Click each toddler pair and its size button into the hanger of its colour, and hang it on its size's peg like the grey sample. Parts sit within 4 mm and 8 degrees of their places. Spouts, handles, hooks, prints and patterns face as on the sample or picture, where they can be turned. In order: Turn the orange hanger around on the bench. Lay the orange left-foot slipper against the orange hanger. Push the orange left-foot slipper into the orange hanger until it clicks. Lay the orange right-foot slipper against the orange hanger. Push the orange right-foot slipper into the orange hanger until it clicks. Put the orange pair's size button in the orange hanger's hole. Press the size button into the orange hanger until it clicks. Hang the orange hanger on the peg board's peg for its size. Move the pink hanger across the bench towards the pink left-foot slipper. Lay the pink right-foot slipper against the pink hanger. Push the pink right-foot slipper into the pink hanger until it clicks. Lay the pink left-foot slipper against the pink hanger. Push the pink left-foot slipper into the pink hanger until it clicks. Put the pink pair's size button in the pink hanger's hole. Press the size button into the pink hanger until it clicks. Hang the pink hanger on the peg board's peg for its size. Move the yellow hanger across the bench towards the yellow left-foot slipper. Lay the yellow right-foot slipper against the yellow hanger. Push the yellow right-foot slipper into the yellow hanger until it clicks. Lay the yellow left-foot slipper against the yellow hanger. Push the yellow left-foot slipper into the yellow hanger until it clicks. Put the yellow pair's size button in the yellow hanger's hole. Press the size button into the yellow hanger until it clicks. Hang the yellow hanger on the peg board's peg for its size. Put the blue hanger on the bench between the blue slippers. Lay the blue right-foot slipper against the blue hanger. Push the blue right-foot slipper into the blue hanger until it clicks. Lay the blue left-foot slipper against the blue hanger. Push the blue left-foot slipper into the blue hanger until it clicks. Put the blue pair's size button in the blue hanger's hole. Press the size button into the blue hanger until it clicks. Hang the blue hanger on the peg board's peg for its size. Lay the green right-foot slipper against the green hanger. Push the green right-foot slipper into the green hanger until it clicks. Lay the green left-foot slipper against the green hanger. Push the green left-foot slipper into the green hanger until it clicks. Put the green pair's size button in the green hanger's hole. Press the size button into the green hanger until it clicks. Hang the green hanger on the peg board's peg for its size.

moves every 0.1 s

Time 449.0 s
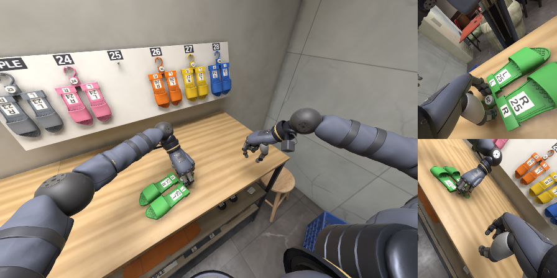C540 R542601340500600500416500554016t515525625i515568626m507543575r490540566l479539559e627557281 L473630336502600502432500573039t515480624i524426625m506426625r490460566l479461560e422573287 E478540

hold
L500500500
hold
Lt500496500i500504500m500504500
Li500505500
Lt500496500i500505500m500504500
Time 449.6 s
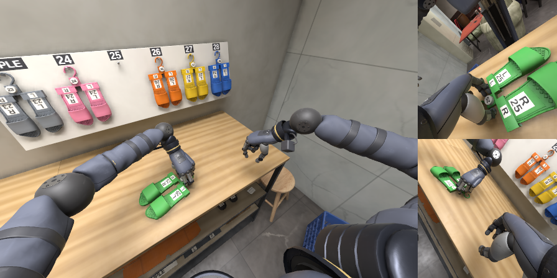C540 R542601340500600500416500554016t515525625i515568626m507543575r490540566l479539559e627557281 L473630336502600502432500573033t515477624i524429626m506429625r490460566l479461560e422573287 E478540

Lt500496500i500506500m500504500
Li500506500m500504500
Lt500496500i500506500m500504500
Lt500501500i500501499m500504500
